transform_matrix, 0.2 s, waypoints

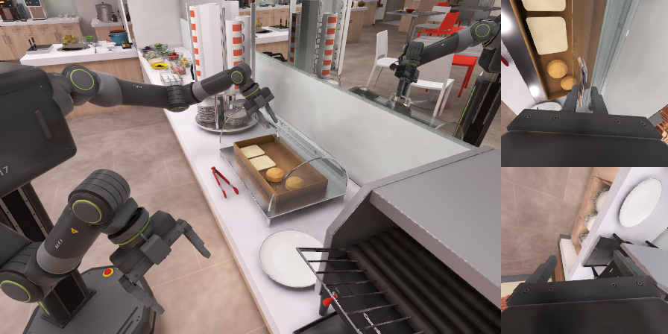R 661 -111 1000, 48 11 -87, 29 92 27, 110. L 615 574 1010, 55 7 -83, 62 63 47, 24. Camera 895 -358 1454, -30 78 -55, 93 36 -1
right matrix: -0.830 0.286 0.478 0.661 0.378 0.919 0.107 -0.111 -0.409 0.270 -0.872 1.000; gripper: 0.110
left matrix: -0.557 0.621 0.551 0.615 0.773 0.630 0.072 0.574 -0.303 0.466 -0.831 1.010; gripper: 0.024

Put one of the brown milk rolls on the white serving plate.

right matrix: -0.830 0.285 0.479 0.661 0.378 0.919 0.108 -0.111 -0.409 0.270 -0.871 1.000
left matrix: -0.567 0.605 0.559 0.606 0.761 0.645 0.073 0.572 -0.317 0.467 -0.826 1.022; gripper: 0.033
